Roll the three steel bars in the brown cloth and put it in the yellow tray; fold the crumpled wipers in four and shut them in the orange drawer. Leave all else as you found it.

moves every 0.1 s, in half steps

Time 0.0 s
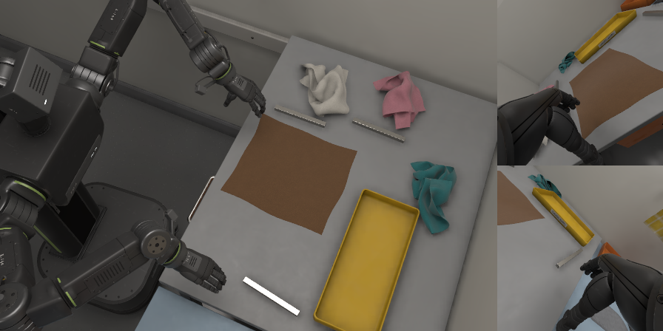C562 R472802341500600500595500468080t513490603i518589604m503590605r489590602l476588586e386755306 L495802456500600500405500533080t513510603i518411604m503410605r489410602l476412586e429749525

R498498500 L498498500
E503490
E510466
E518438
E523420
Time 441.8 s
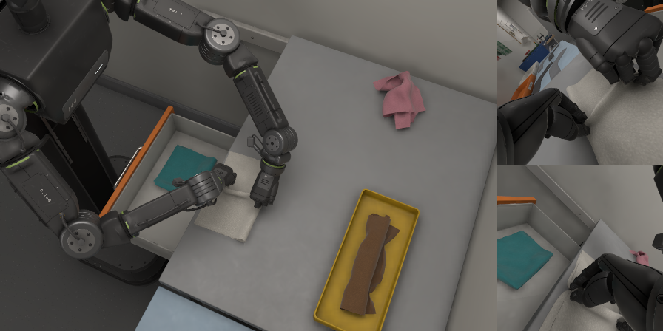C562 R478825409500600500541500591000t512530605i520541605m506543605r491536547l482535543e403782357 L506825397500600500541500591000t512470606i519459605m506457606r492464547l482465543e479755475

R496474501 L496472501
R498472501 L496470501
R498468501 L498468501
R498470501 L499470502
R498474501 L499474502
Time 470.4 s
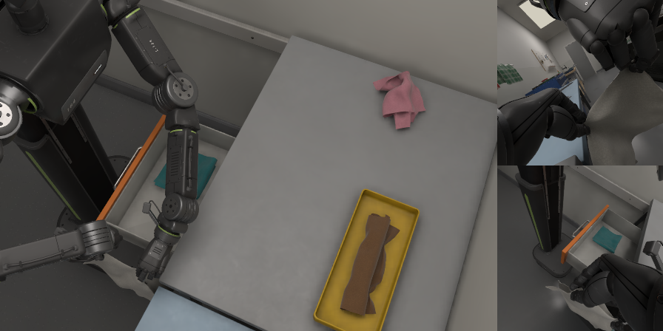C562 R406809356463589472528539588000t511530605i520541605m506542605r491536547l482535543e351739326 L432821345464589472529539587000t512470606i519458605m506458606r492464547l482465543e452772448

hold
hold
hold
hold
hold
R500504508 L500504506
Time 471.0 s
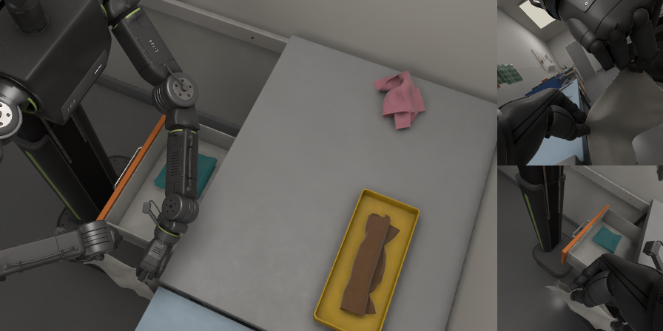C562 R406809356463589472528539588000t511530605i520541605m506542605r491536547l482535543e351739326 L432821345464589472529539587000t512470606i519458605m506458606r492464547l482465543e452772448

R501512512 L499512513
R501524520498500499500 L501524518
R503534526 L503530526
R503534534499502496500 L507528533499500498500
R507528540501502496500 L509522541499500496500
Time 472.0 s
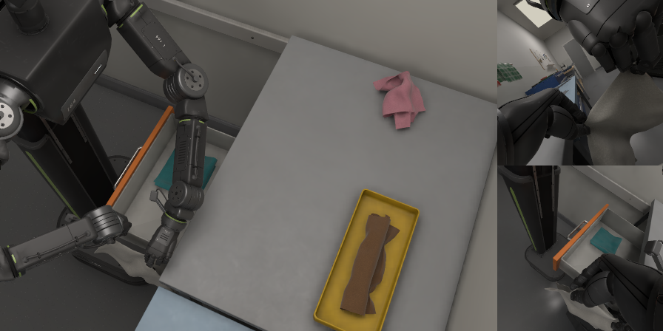C562 R409817369467590473530538588000t511530605i520541605m506542605r491536547l482535543e358746326 L436828357467590473531537588000t512470606i519458605m506458606r492464547l482465543e458777460

R513512554 L515506554501502496500e535494542
R513512554502502493500 L514506552501502496500e531496543
R513514554 L516506551501500496500e528496542
R513514553502500493500 L514506552502500493500e526496543
R513514553502500493500e533522505 L516504551e524496541
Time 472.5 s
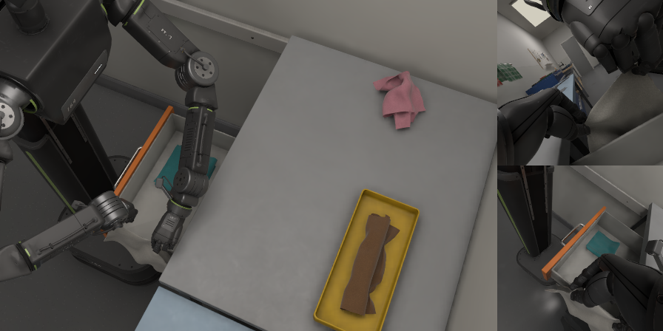C562 R412820379470592474532536588000t511530605i520541605m506542605r491536547l482535543e363751327 L439829367470592474532536588000t512470606i519458605m506458606r492464547l482465543e465776468

R510510545 L512504544503502495500
R508508537501500496500 L510502537
R504504524 L504502524501502498500
hold
hold
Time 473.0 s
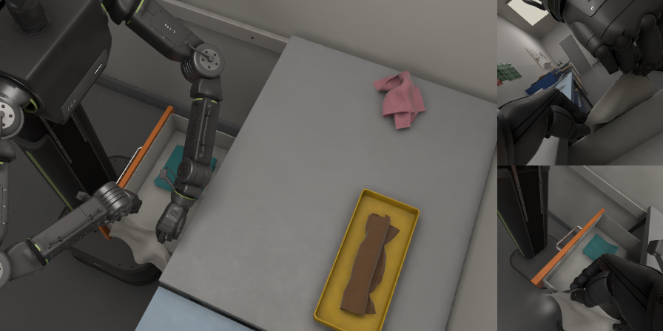C562 R414822385472593475533534588000t511530605i520541605m506542605r491536547l482535543e367754327 L441830373472593475534534588000t512470606i519458605m506458606r492464547l482465543e468775474

hold
hold
hold
hold
hold
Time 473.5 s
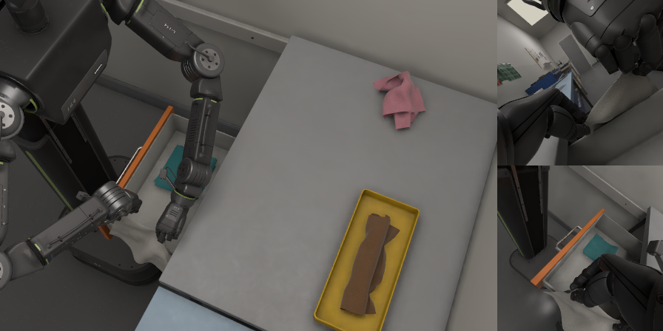C562 R414822385472593475533534588000t511530605i520541605m506542605r491536547l482535543e367754327 L441830373472593475534533588000t512470606i519458605m506458606r492464547l482465543e468775474

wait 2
R498502509499500498500 L500498506
R500506515 L501500512499500498500
R500512523500500494500 L504504522499500496500
R502518531500502492500 L504506530500500492500
R503522534500502492500 L506508536500500492500
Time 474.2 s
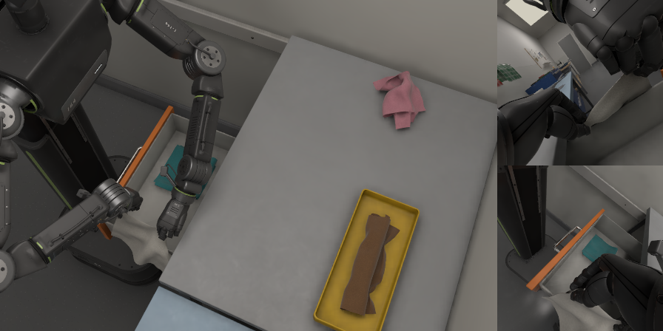C562 R414824389475594475535533588000t511530605i520541605m506542605r491536547l482535543e368756328 L442831376475593475535533588000t512470606i519458605m506458606r492464547l482465543e469775476

R502522537500500492500 L504506536500500492500
R502524537502500491500 L506508536500502492500
R504524536501500489500 L506510536500502492500
R506526536502500491500 L508512535502502491500
R506526536502500491500 L508516535502500491500
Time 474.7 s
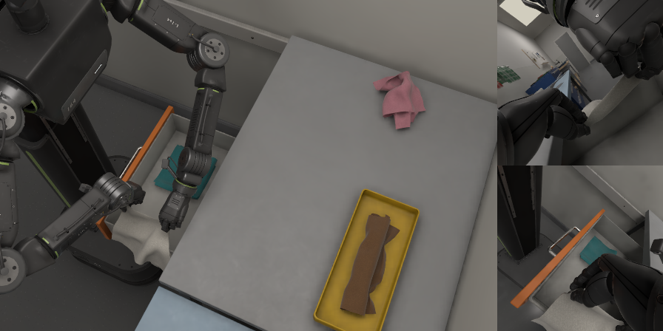C562 R415829395480595476536530588000t511530605i520541605m506542605r491536547l482535543e371761330 L443833383480595475537531588000t512470606i519458605m506458606r492464547l482465543e471773481

R507526533502500491500 L509516533504500493500e511490518
R507526533502500493500 L509518533502500493500e509492516
R507528533502500493500 L509518533504500493500
R507528533504500493500 L509518533
R507528533504502493500 L507518531504500493500
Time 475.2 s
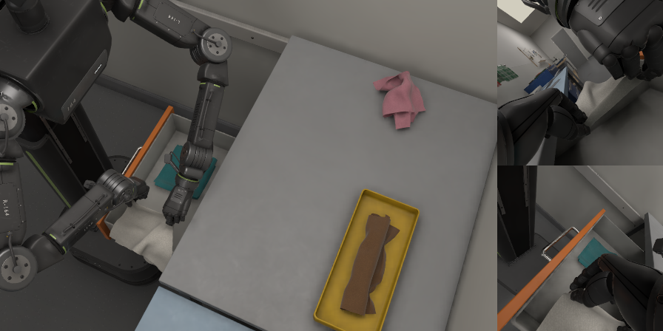C562 R417834401484596477538527589000t511530605i520541605m506542605r491536547l482535543e373766333 L445837388484596477538527588000t512470606i519458605m506458606r492464547l482465543e473772485

R507526531504500493500 L507518531
R506522528502500493500 L506516528502502493500
R504518522 L504512522
R502512514 L504506513
hold
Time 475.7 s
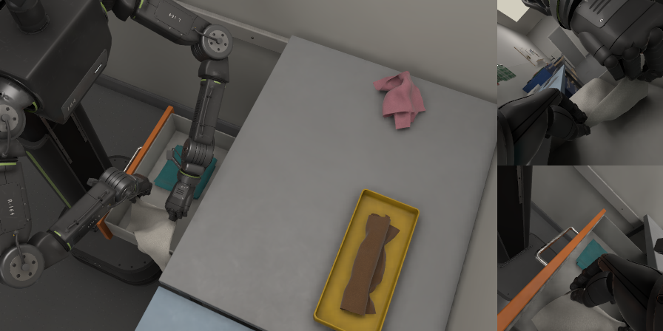C562 R418839406487597479539524589000t511530605i520541605m506542605r491536547l482535543e375771336 L447840393488597479540525588000t512470606i519458605m506458606r492464547l482465543e474772488

L499500504
hold
R499498502
hold
hold
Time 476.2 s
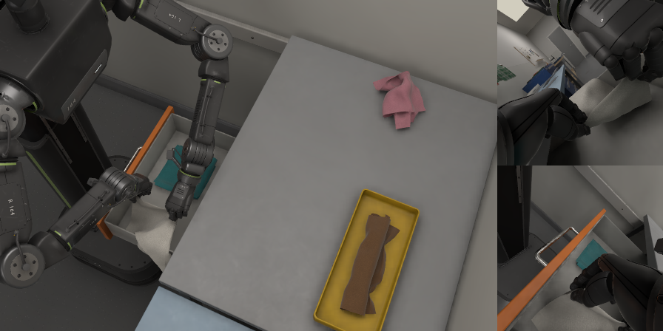C562 R418839406488597479539524589000t511530605i520541605m506542605r491536547l482535543e375771336 L447840393488597479540524588000t512470606i519458605m506458606r492464547l482465543e474772488

hold
hold
hold
hold
hold
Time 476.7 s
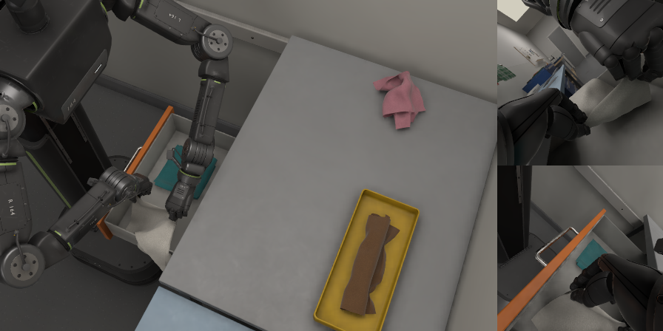C562 R418839406488597479539524589000t511530605i520541605m506542605r491536547l482535543e375771336 L447840393488597479540524588000t512470606i519458605m506458606r492464547l482465543e474772488

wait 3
R502504506501500498500 L502502506502500499500
R503510512 L503508512501500498500
R506518521503500497500 L508514521503500497500
R509522526505500496500 L510520528505500495500
R511526532505500495500 L511522532
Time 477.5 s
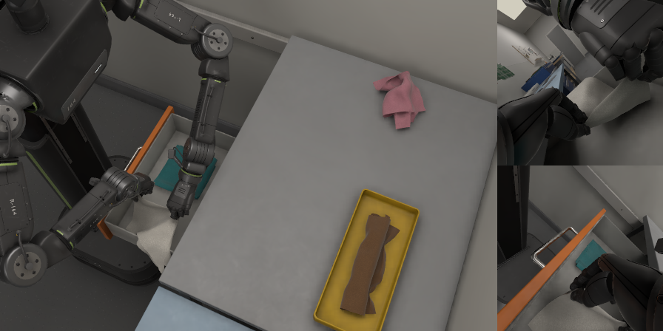C562 R419841408489597480539522589000t511530605i520541605m506542605r491536547l482535543e376773338 L448842395489597480540523589000t512470606i519458605m506458606r492464547l482465543e474772489

R512528534505500495500 L512524534505500495500
R512530534505502495500 L512526534505500495500
R513530534505500495500 L513526534507500494500
R512530534505500496500 L513526534507500496500
R513530534505500496500 L513528534
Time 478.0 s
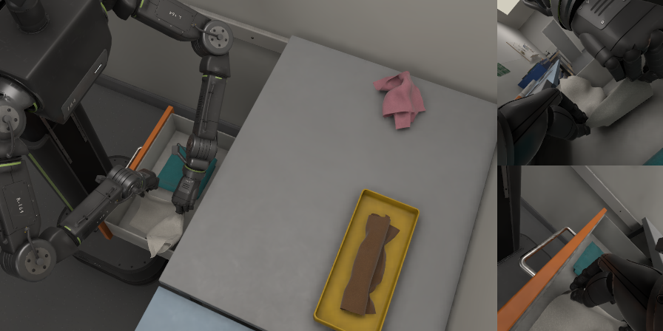C562 R422847414492598484540518590000t511530605i520541605m506542606r491536547l482535543e378778342 L451847402492598484541518590000t512470606i519458605m506458606r492464547l482465543e474772493

R512528534505500496500 L513528534505500496500
R512528534505500496500 L513530534
R511530532 L511530532503500497500
R510532530503500497500 L510530528504500499500
R509528525 L508528523
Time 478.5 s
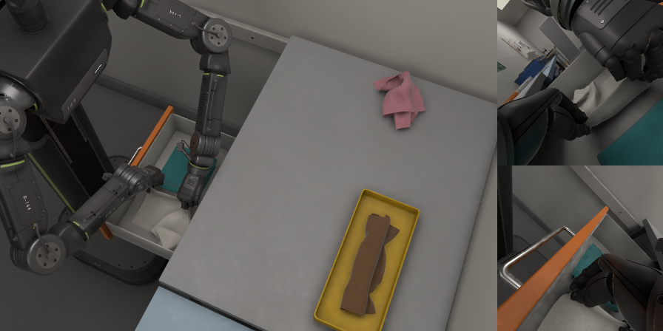C562 R425853421493599487540515590000t511530605i520541605m506542606r491536547l482535543e381783347 L454853408494599487541515590000t512470606i519458605m506458606r492464547l482465543e472774496

R505524517 L507524517
R503516510
L502508506
hold
R498500501
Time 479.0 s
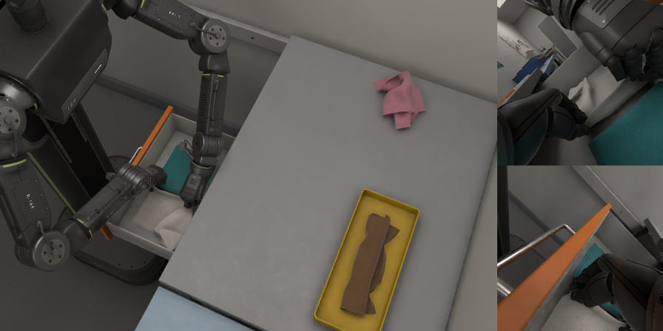C562 R426856423494599487540514590000t511530605i520541605m506542606r491536547l482535543e381785349 L455857410494599487541514590000t512470606i519458605m506458606r492464547l482465543e471776497

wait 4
R498500501 L498498499
hold
R498500499
hold
hold
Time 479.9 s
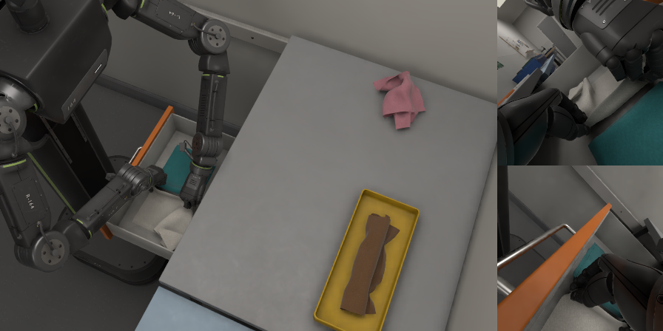C562 R426857422494599487540514590000t511530605i520541605m506542606r491536547l482535543e381785349 L454857410494599487541514590000t512470606i519458605m506458606r492464547l482465543e471776497

hold
R498482499502500499500 L498482499
R497464497 L496464495501500498500e523468494
R496436493506500498500 L495434491505500496500
R493414491506500498500e496464462 L493414490507500496500
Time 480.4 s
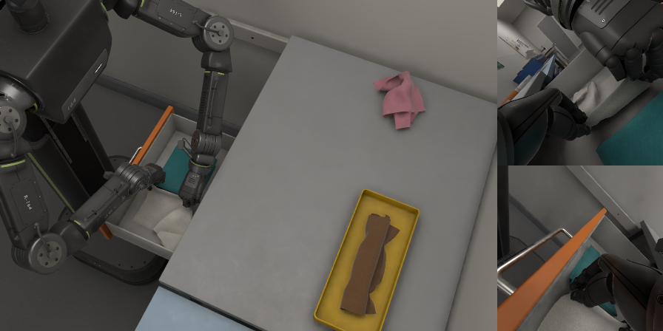C562 R426852422495599488540513591000t511530605i520541605m506543606r491536547l482535543e381783347 L454852409495599488541513590000t512470606i519458605m506458606r492464547l482465543e474772497

R492400488507500496500e495456458 L492398488508500498500
R492392488507500496500 L492390488508500498500
R495390489508500498500 L495388489508500498500
R499390490508500498500 L499388490507500496500
R507390494508500498500 L506390492507500496500
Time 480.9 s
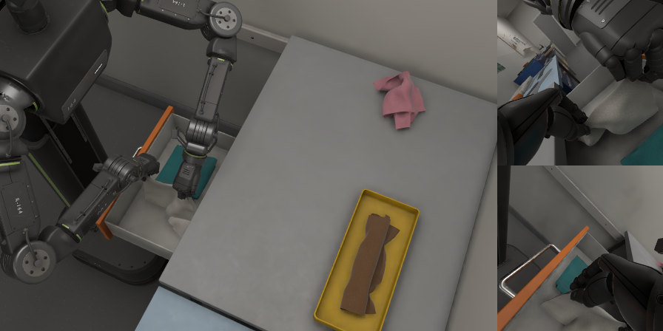C562 R425832420497600493541507591000t511531605i520541605m506543606r491536547l482535543e379775339 L454832407497600493541508591000t512470606i519458605m506458606r492464547l482465543e480761497

R511390495508500498500 L513390494507500496500
R516390498506500498500 L516388498508500498500
R518390499506500498500 L518388499508500498500e522428498
R522392498508500498500 L520390499508500498500
R526394497 L524392497508500498500
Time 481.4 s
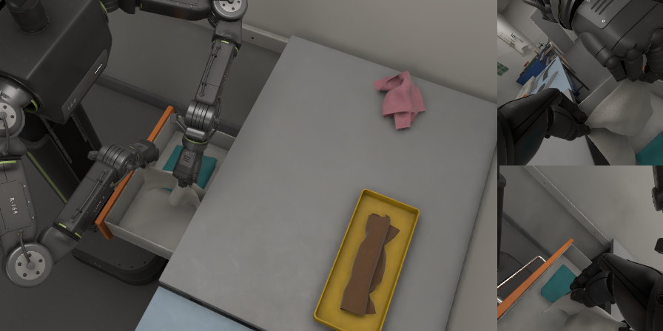C562 R429809419499600498541502591000t511531605i520541605m506543606r491536547l482535543e382767335 L457809406499600498541502591000t512470606i519458605m506458606r492464547l482465543e484749497

R535398492506500498500 L533396493
R544404488 L542402488
R553408483 L553406483
R559410480 L559410480
R563412478 L561412479
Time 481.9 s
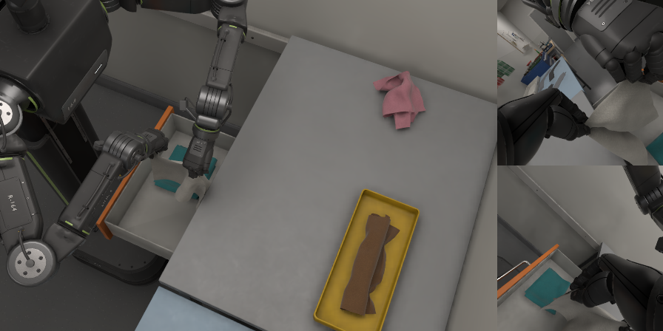C562 R439790416499600500541500591000t511531605i520541605m506543606r491536547l482535543e390758333 L467790403500600500541500591000t512470606i519458605m506458606r492464547l482465543e486739497

R564414478 L563414478e503460482
R568418475 L566418475
R572424474 L570424474
R579432470 L575432471
R583442469e544456509 L583440469
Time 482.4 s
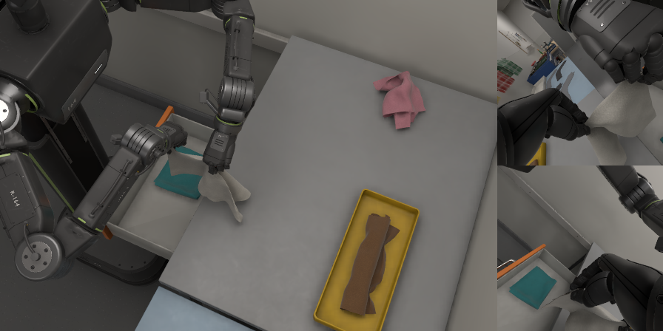C562 R453775410499600500541500591000t511531605i520541605m506543606r491536547l482535543e398750333 L481775398499600500541500591000t512470606i519458605m506458606r492464547l482465543e487732492

R588446467e544448509 L586446466
R588450465e544438511 L588450465499500498500
R590450465e543440513 L588450465
R588450465e545448519 L587452468
R577456470e535454515 L574458473
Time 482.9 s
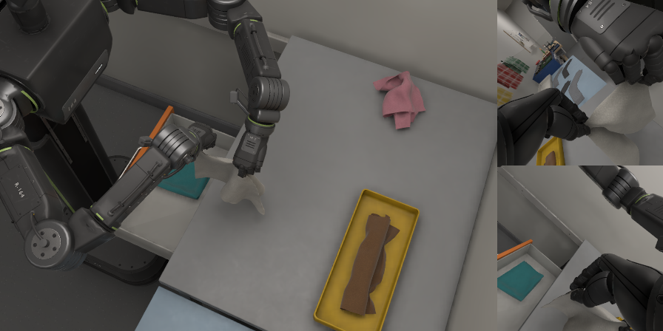C562 R470766403499600501541500591000t511531605i520541605m506543606r491536547l482535543e407740335 L498766390499600500541500591000t512470606i519458605m506458606r492464547l482465543e485729481

R560466477e531458516 L559466480
R537478485e517470508 L536478488
hold
hold
hold
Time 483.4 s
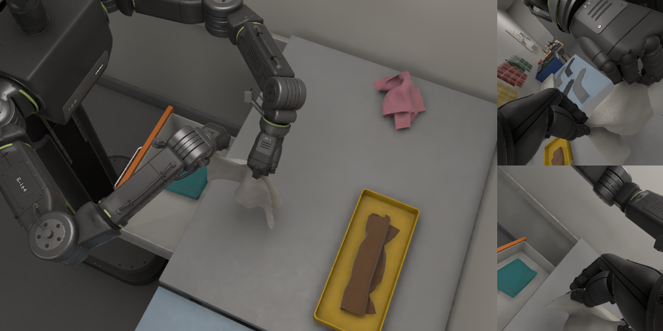C562 R477762400499600501541500591000t511531605i520541605m506543606r491536547l482535543e410734337 L504762388499600500541500591000t512470606i519458605m506458606r492464547l482465543e484727474

hold
hold
hold
hold
hold
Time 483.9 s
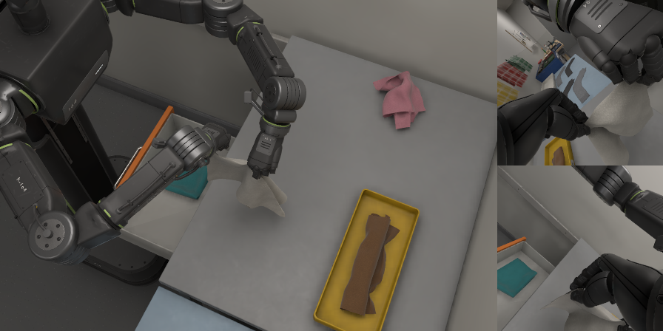C562 R477762400499600500541500591000t511531605i520541605m506543606r491536547l482535543e410734337 L504762388500600500541500591000t512470606i519458605m506458606r492464547l482465543e484727474

hold
hold
hold
hold
hold
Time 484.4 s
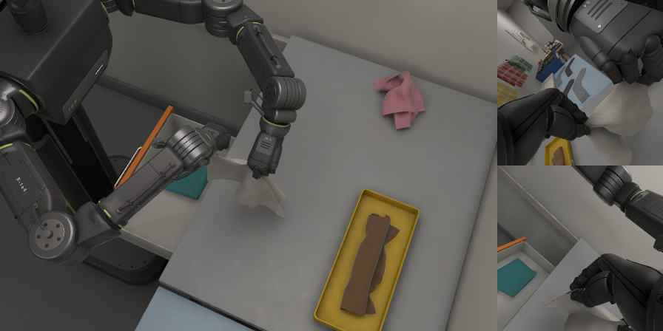C562 R477762400499600500541500591000t511531605i520541605m506543606r491536547l482535543e410734337 L504762388500600500541500591000t512470606i519458605m506458606r492464547l482465543e484727474

hold
Lt502488496i499504498m499505497l500500501
Lt501498498i501495500m500495499r500500501l500500502
Lt501508499i501485501m500485499r500501504l501502506
Lt501511499i501483501m500483499r500502507l500501504
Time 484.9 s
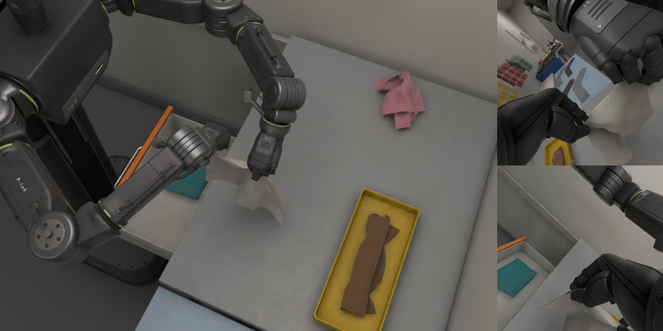C562 R477762400499600500541500591000t511531605i520541605m506543606r491536547l482535543e410734337 L504762388500600500541500591008t513472604i520452607m505450605r492465550l482466546e484727474

Lt500512500i500483500m500486500
Lt500507500i500491499m500494500l500500501
Li500497499r500500502l500500501
hold
Ll500500501
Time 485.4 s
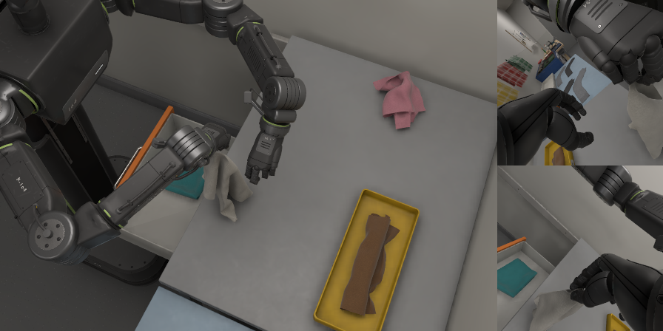C562 R477762400499600500541500591000t511531605i520541605m506543606r491536547l482535543e410734337 L504762388500600500541500591028t513481604i520441605m505440605r492466555l481466548e484727474

hold
hold
Ll501500501
Lt500499500
hold
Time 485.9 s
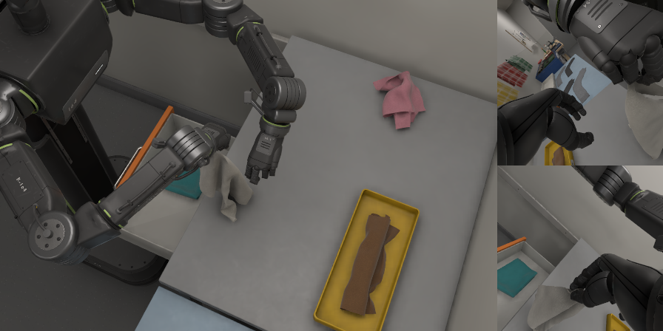C562 R477762400499600500541500591000t511531605i520541605m506543606r491536547l482535543e410734337 L504762388500600500541500591028t513481604i520441605m505440605r492466555l482467550e484727474

Ll500501501
hold
hold
hold
R502490501500506500500 L502498514501496504500
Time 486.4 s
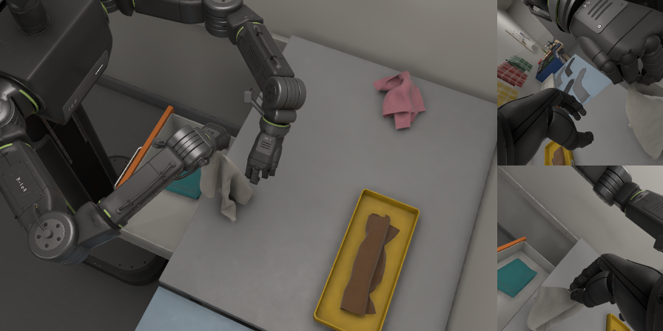C562 R477762400499600500541500591000t511531605i520541605m506543606r491536547l482535543e410734337 L504762388500600500541500591028t513481604i520441605m505440605r492466555l482468551e484727474

R506480498500514500500 L507496527502490508500
R513466496499526498500 L519494545504482513500
R519454495499536498500 L527492559505476517500
R525446493499542498500 L531492568503472520500e511498553
R526442491500546500500 L533492574504470522500
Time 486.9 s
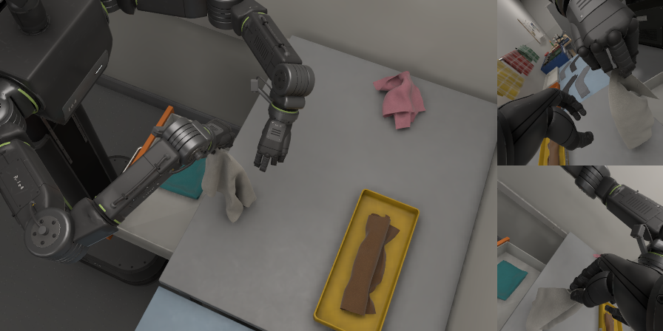C562 R480756399500600500555500583000t511531605i520541605m506543606r491536547l482535543e410730337 L508761396491600502530501595028t513481604i520441605m505440605r492466555l482468551e485727481

R526442491500546500500 L532492576506470521500
R526444491500546500500 L532494576506470523500
R526450491500544500500 L526496572504470524500
R526456491500542500500 L520500565502468522500
R523468492498538499500 L511504555498466521500
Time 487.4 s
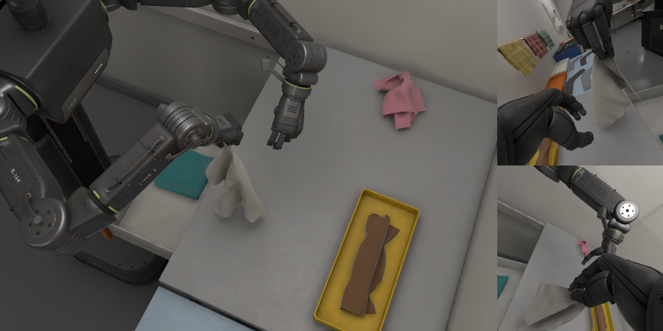C562 R486746397499600501578500563000t511531605i520541605m506543606r491536547l482535543e411722338 L514761410476597501510501599028t513481604i520441605m505440605r492466555l482468551e487728493

R517478493498534499500 L506506544494464522500
R513484494499532498500 L500508537490462524500
R510488497500530500500 L497510534487462522500e497516563
R510490497500530500500 L496510532487462522500e493516564
R512490497500530500500e507478510 L495512533487462522500
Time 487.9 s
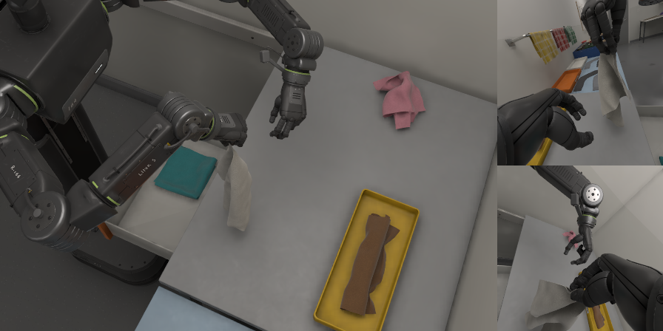C562 R489743396499600500590500544000t511531605i520541605m506543606r491536547l482535543e412719339 L514762417463592488484507599028t513481604i520441605m505440605r492466555l482468551e486731506

R512492497499530498500e502472508 L492512531487462522500
R511490495499530498500e500464508 L492514531487462522500
R511492495499530498500e503468510 L492514531487462522500
R511492495500530500500e508474512 L492514531487462522500
R513492494500530500500e510478514 L490514532487462522500
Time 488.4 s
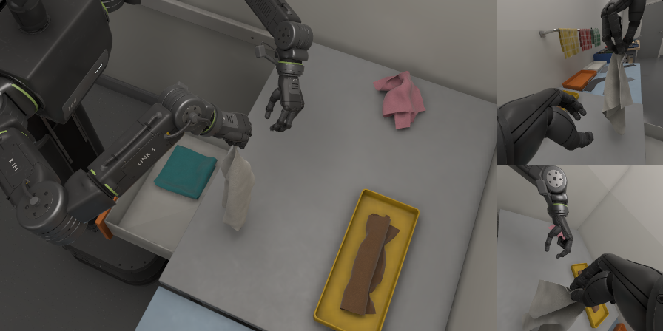C562 R492741395500600500597500525000t511531605i520541605m506543606r491536547l482535543e413713341 L513765422455584470458510590028t513481604i520441605m505440605r492466555l482468551e483734519

R513492494500530500500e509470516 L492514531487462522500
R513492494498530501500e507466517 L490514532487462522500
R511492495498530501500e507466519 L490514532487462522500
R511492495500530500500e508464521 L490512532487462522500
R513492494499530498500e506462521 L490514532487462522500
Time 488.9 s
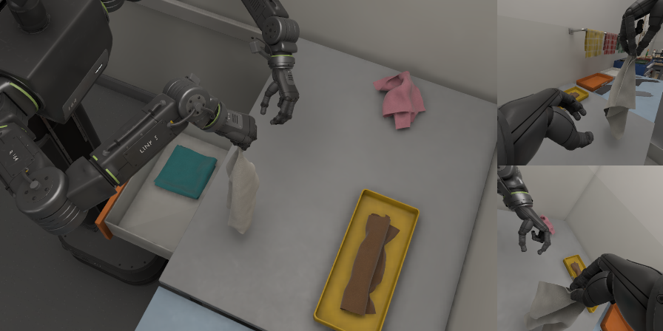C562 R495740394499600500600501503000t511531605i520541605m506543606r491536547l482535543e414707344 L512768428454573449433509574028t513481604i520441605m505440605r492466555l482468551e478736531

R513492494499530498500e508464523 L490514530487462522500
R513492494499528498500e509462526 L490514530487462522500
R513492494500528500500e507462527 L490514530487462522500
R513492494500528500500e510466528 L490514530487464520500
R509494495500526500500e509472526 L490512525490468517500
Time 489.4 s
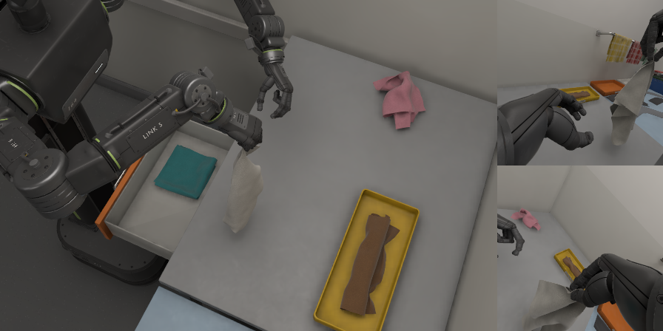C562 R498739393499600501599501483000t511531605i520540605m506543606r491536547l482535543e415699349 L511770434459561432416503553028t513481604i520441605m505440605r492466555l482468551e473735540

R505494496499520498500e508478523 L491508519492476515500
L493504510494484510500
R499496498499506498500
L494500500
hold
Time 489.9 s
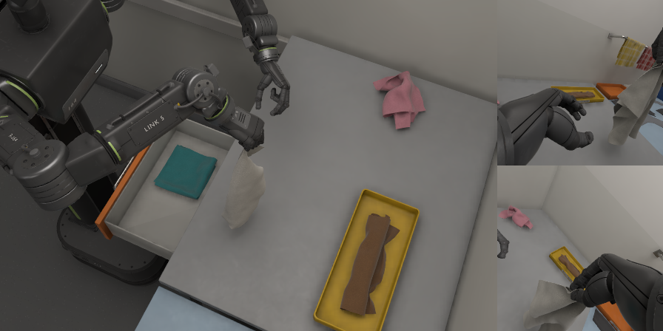C562 R499739393500600500597500476000t511531605i520540605m506543606r491536547l482535543e416696351 L510771436462557427411500545028t513481604i520441605m505440605r492466555l482468551e471734544

hold
hold
hold
hold
R495500497
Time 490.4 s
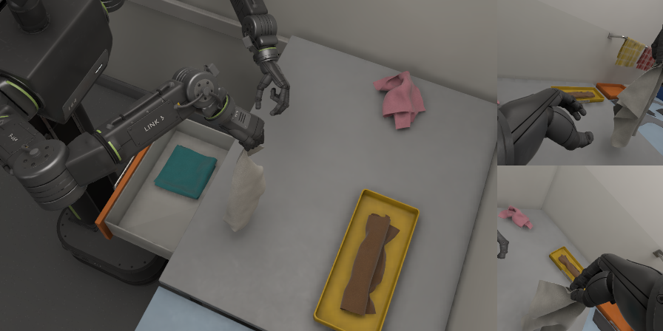C562 R499738393500600500597500476000t511531605i520540605m506543606r491536547l482535543e416696351 L510771436462557427411500545028t513481604i520441605m505440605r492466555l482468551e471734544

L495498495
hold
R495498497
hold
L498498499
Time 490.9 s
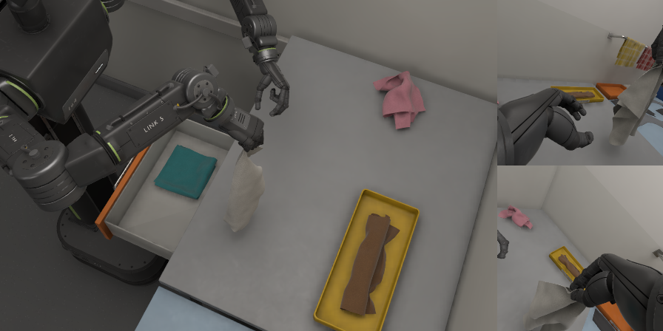C562 R499739392500600500597500476000t511531605i520540605m506543606r491536547l482535543e415696351 L510771435462557427411500545028t513481604i520441605m505440605r492466555l482468551e471734543

hold
hold
hold
hold
hold
